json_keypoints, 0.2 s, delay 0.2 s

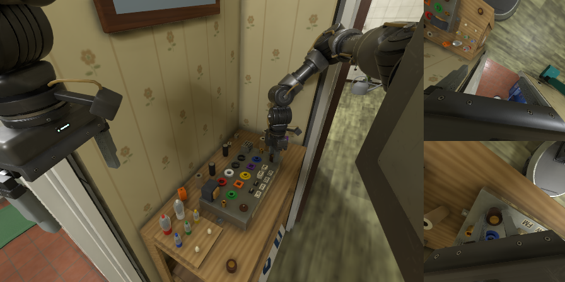R 272 -540 73, 0 -1 -100, -47 88 -1, 32. L 558 62 454, 0 0 -100, 0 100 0, 110. Base. Camera 308 203 671, 26 -77 -58, -96 -28 -6
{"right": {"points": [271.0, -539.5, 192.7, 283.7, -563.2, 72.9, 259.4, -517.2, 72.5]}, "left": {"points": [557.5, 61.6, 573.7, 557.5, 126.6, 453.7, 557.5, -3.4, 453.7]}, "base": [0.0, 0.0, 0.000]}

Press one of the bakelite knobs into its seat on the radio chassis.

{"right": {"points": [272.4, -539.8, 190.0, 277.3, -548.5, 70.0, 267.9, -530.8, 70.0]}, "left": {"points": [558.6, 61.8, 573.2, 558.6, 126.8, 453.2, 558.5, -3.2, 453.2]}, "base": [0.1, 0.0, 0.000]}
